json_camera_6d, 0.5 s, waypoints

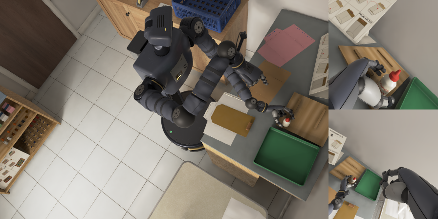R 381 -127 1168, 25 35 90, 81 43 -40, 0, tips 33 78 95, 28 107 124, 6 40 64, -10 38 58, -22 37 54. L 711 67 1562, 55 83 -7, -83 55 1, 63, tips 15 -8 125, 24 -85 126, 6 -85 125, -10 -40 66, -21 -39 60. Base. Camera 2454, -25 -35 -90
{"right": {"position": [0.381, -0.127, 1.168], "rotation": [0.529, -0.830, 0.177, 0.810, 0.432, -0.396], "gripper": 0.000, "thumb": [0.033, 0.078, 0.095], "index": [0.028, 0.107, 0.124], "middle": [0.006, 0.040, 0.064], "ring": [-0.010, 0.038, 0.058], "little": [-0.022, 0.037, 0.054]}, "left": {"position": [0.711, 0.067, 1.562], "rotation": [-0.049, -0.050, -0.998, -0.833, 0.553, 0.013], "gripper": 0.063, "thumb": [0.015, -0.008, 0.125], "index": [0.024, -0.085, 0.126], "middle": [0.006, -0.085, 0.125], "ring": [-0.010, -0.040, 0.066], "little": [-0.021, -0.039, 0.060]}, "base": [0.000, 0.000, 0.000]}

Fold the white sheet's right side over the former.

{"right": {"position": [0.382, -0.127, 1.167], "rotation": [0.530, -0.829, 0.178, 0.810, 0.433, -0.395], "gripper": 0.000, "thumb": [0.034, 0.078, 0.095], "index": [0.029, 0.111, 0.122], "middle": [0.006, 0.041, 0.064], "ring": [-0.010, 0.038, 0.058], "little": [-0.022, 0.038, 0.054]}, "left": {"position": [0.688, 0.033, 1.552], "rotation": [-0.049, -0.050, -0.998, -0.833, 0.553, 0.013], "gripper": 0.062, "thumb": [0.015, -0.008, 0.125], "index": [0.024, -0.086, 0.126], "middle": [0.007, -0.085, 0.125], "ring": [-0.010, -0.040, 0.066], "little": [-0.022, -0.039, 0.060]}, "base": [0.000, 0.000, 0.001]}
